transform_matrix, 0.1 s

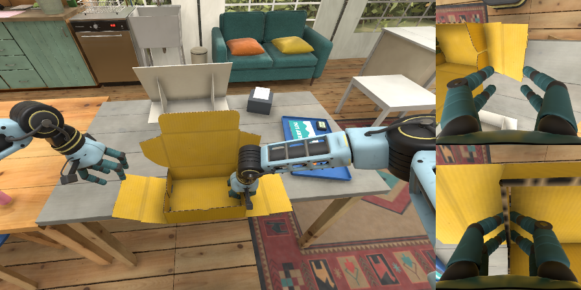R 469 -120 802, 20 0 -98, 2 100 0, 0, tips 18 -5 130, 19 7 130, -19 7 130, -19 -6 130. L 481 256 943, 7 -27 -96, 2 96 -27, 45, tips 19 30 131, 19 -31 131, -19 -30 131, -19 30 131. Base. Head -6 46. Camera 133 -7 1391, 69 -7 -72, -10 -99 0
right matrix: -0.979 0.022 0.202 0.469 0.022 1.000 -0.002 -0.120 -0.202 0.002 -0.979 0.802; gripper: 0.000; thumb: 0.018 -0.005 0.130; index: 0.019 0.007 0.130; middle: -0.019 0.007 0.130; ring: -0.019 -0.006 0.130
left matrix: -0.997 0.019 0.068 0.481 -0.001 0.962 -0.274 0.256 -0.071 -0.273 -0.959 0.943; gripper: 0.045; thumb: 0.019 0.030 0.131; index: 0.019 -0.031 0.131; middle: -0.019 -0.030 0.131; ring: -0.019 0.030 0.131
base: 0.000 0.000 0.000
head: -0.101 0.800

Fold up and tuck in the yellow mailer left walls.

right matrix: -0.978 0.021 0.208 0.467 0.021 1.000 -0.005 -0.121 -0.208 0.000 -0.978 0.795; thumb: 0.018 0.009 0.122; index: 0.019 -0.015 0.119; middle: -0.019 -0.013 0.119; ring: -0.019 0.015 0.119
left matrix: -0.995 0.021 0.099 0.470 -0.021 0.916 -0.401 0.309 -0.099 -0.401 -0.911 0.907; thumb: 0.019 0.031 0.131
